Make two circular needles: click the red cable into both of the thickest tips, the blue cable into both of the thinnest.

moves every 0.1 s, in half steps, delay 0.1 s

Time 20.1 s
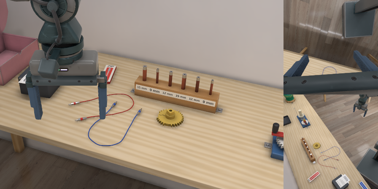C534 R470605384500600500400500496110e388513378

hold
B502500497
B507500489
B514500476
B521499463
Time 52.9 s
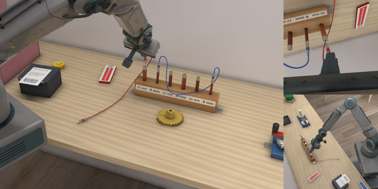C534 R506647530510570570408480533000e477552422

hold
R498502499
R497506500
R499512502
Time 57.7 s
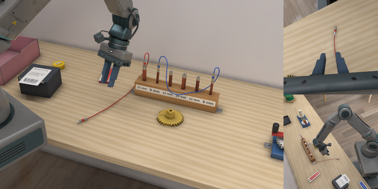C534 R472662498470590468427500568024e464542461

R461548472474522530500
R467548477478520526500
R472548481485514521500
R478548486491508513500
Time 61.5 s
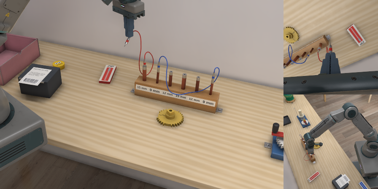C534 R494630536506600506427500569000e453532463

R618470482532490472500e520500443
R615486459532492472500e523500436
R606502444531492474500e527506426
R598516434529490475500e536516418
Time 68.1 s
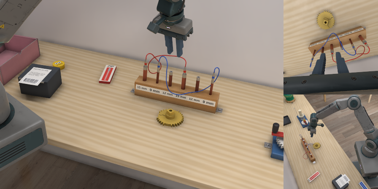C534 R530630501515597521418500557024e462534435

done
